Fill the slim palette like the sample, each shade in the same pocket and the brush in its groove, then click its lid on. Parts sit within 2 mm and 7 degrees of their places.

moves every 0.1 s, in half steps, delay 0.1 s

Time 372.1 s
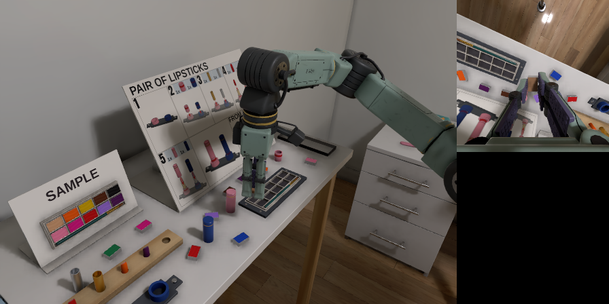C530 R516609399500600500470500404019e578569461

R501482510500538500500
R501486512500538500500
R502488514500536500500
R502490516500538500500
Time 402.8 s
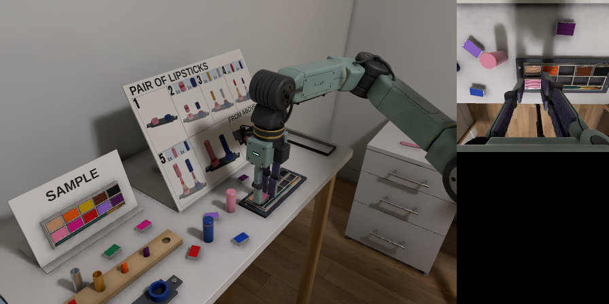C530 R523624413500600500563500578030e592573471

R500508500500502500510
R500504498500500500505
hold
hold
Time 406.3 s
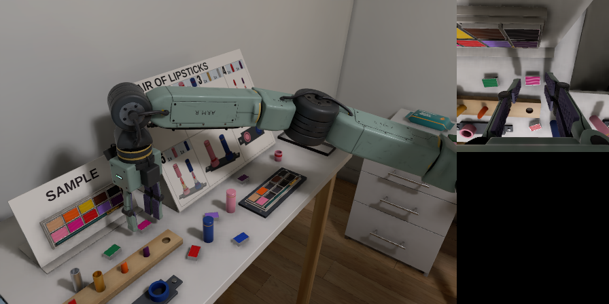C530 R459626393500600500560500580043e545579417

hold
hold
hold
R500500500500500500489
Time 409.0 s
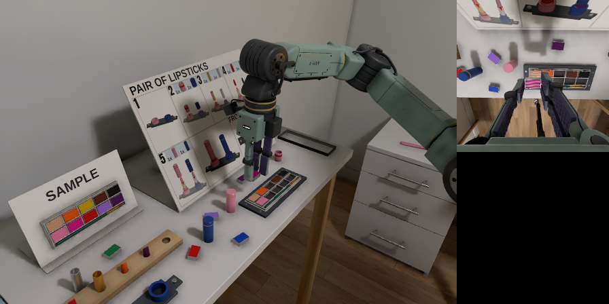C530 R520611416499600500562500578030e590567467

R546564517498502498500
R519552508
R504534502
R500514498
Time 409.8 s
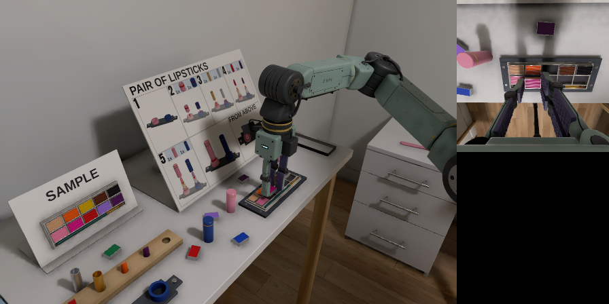C530 R528623419500600500563500578030e599574474

hold
R500508500502500500500
R502514502
R502514500
R500508500500500500510
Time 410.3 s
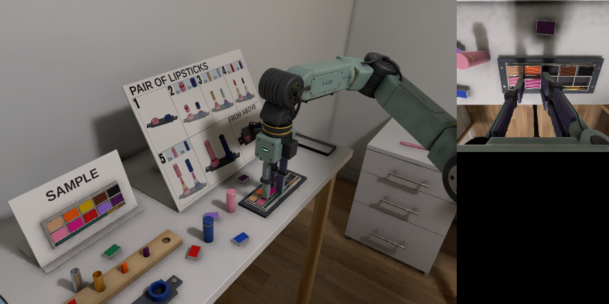C530 R529625419500600501563500578030e599574474

R500504500500500500505
hold
hold
hold
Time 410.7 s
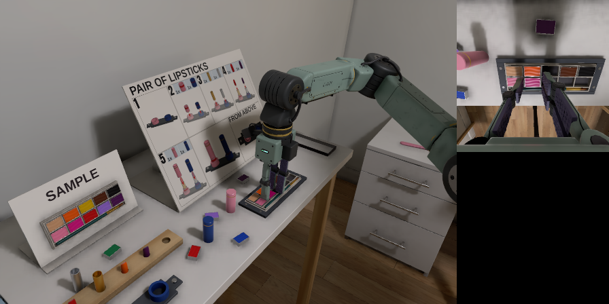C530 R529626419500600500563500578034e600575474

hold
R498476496500506500500
R491454491500514500500
R473448473500526500500
R454456451500536500497e441466462
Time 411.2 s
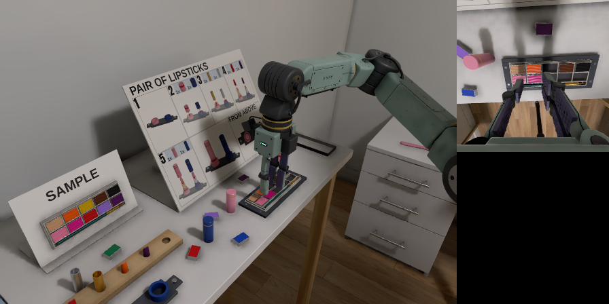C530 R527620418500600500568500573035e599572473

R440468436500540500500
R434476429500540500500
R433478427500540500500
R431478425500540502500
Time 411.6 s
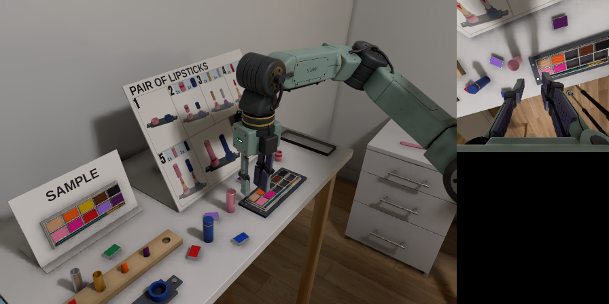C530 R515613405501600500586499551032e585565464

R431478427500540502500e430484434
R431480427500540502497e424510436
R434484431500540502500e430514436
R436488433500538502496
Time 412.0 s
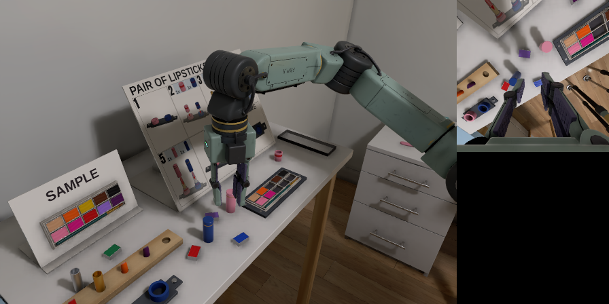C530 R501609389501600500597499524029e570562449

R442500436500540502500
R449516443500540502500
R459544458500538502500
R468564469498536502500
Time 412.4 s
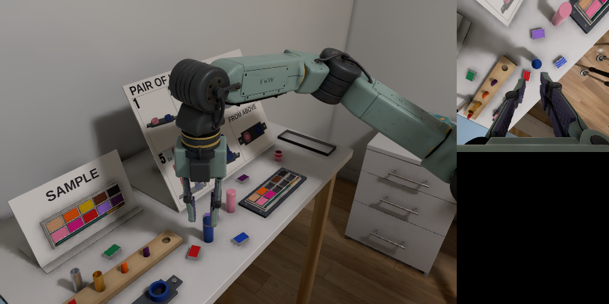C530 R490610376501600500600499495027e558563435

R482566482498528502500
R493554493500518502500
R498534498500508500500
R500516500
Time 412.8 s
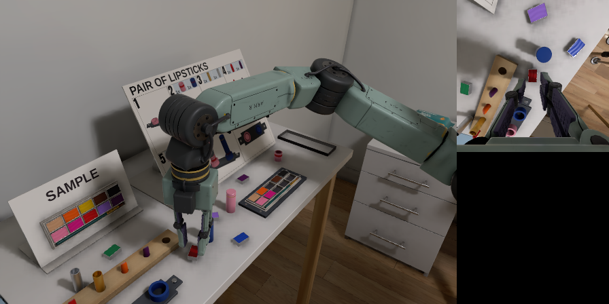C530 R486623373500600500597500478027e554567432

hold
hold
hold
R500512500500500502500
R500522500500498502500
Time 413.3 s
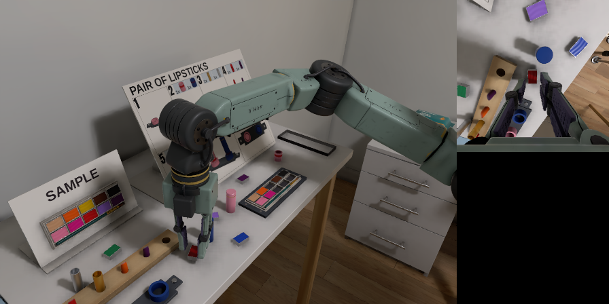C530 R486624373500600500597500477027e554568432

R500524502
R500516500
R500508500
hold
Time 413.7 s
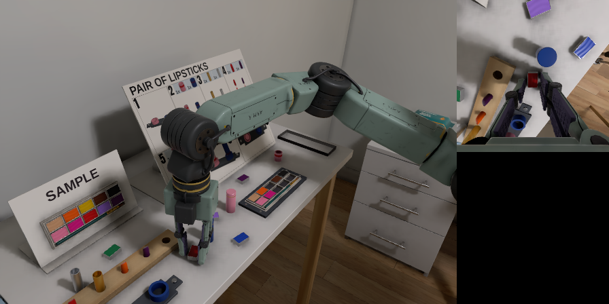C530 R486628373500600500598500478027e554570433

hold
R500500500500500500488
hold
hold
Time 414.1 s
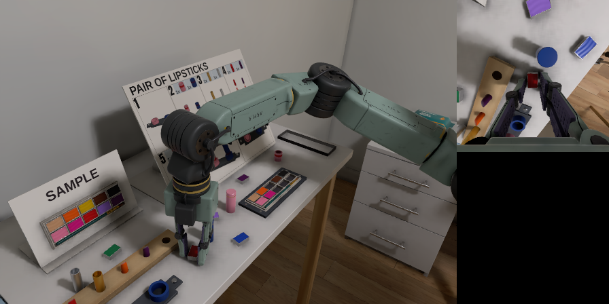C530 R486628373499600500598501478024e554570433

hold
hold
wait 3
R500474500
R500446500
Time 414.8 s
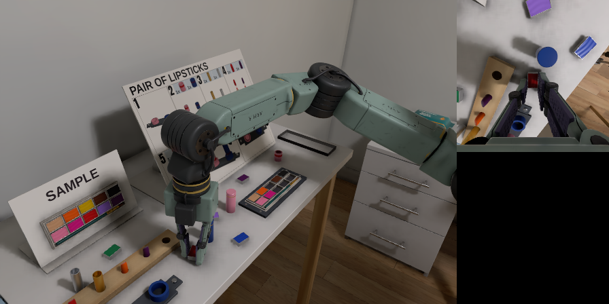C530 R486628373499600500598500478019e554570433

R500414500
R507402505500502500500
R525412525500508500500
R548442553500514500500
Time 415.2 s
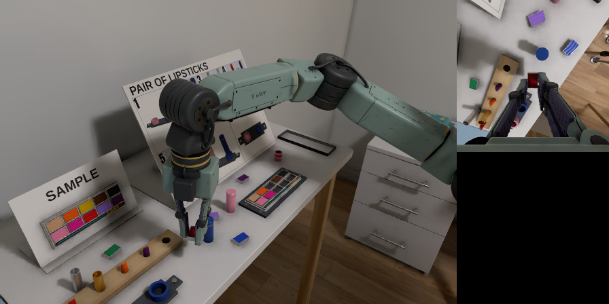C530 R487613373499600500598501478019e556563431

R567480575500518498500e559482576
R574508580500520498500e566496585
R578522586500522498500
R578522584500522498500
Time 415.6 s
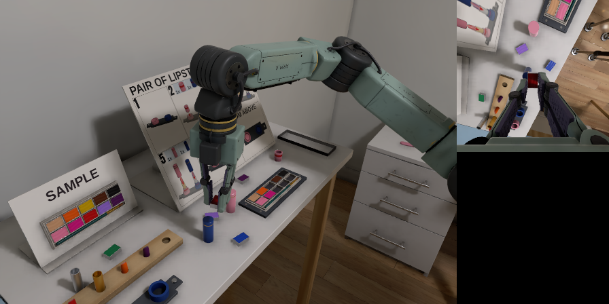C530 R501607389499600500594501465019e572558449

R578524586500522498500
R578524586500522498500
R578524586500522498500
R578522586500522498500e597512555
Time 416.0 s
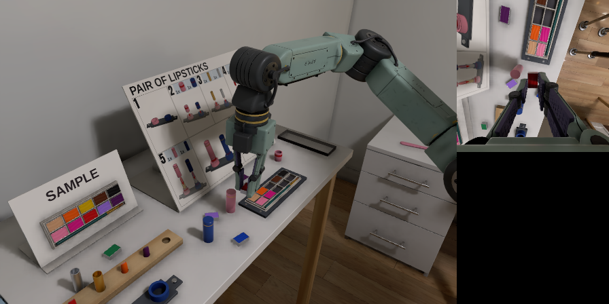C530 R517612407499600500587501450019e591557463

R574528580500522498500e592518548
R569536575500520498500
R546542549500512498500
R523544526500506498500
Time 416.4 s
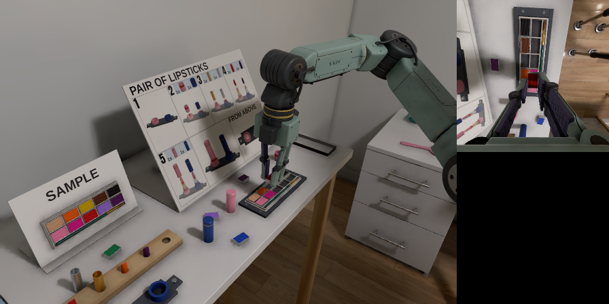C530 R530617421499600500579501439019e606560471

R505532507
R500514500
R500504500
R500502500
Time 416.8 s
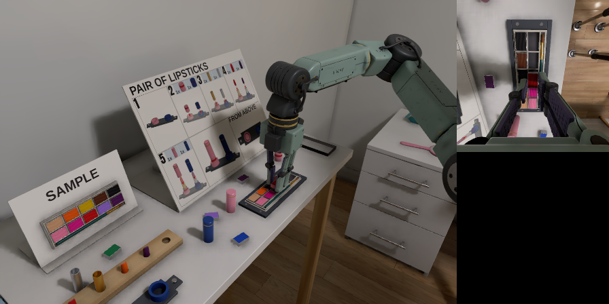C530 R533623424500600500578500437019e609563473

hold
hold
hold
R500508500
R500514500
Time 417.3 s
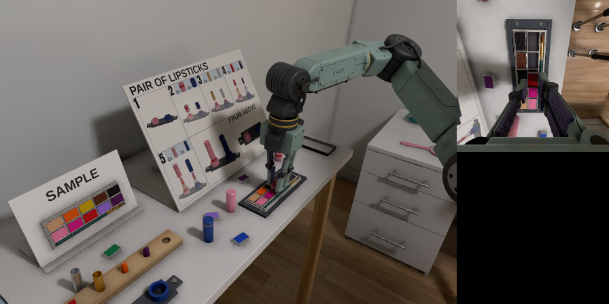C530 R533624424500600500578500437019e609563473

R500514500502502500500
R500508500502502500510
R500502500500500500505
hold
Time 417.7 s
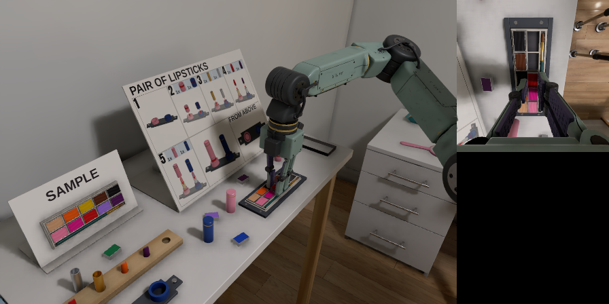C530 R533626424500600501577500437019e609563473

hold
hold
hold
R500478500500492500500
R500452500500484500500
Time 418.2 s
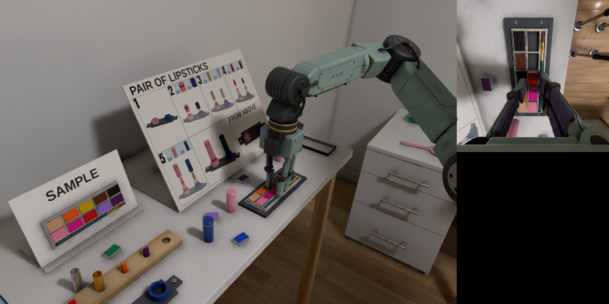C530 R533626424500600500578500437024e609563473

R500430500500474500500e499488494
R500420500500466500500
R498418500500462500500
R498424498500462500500
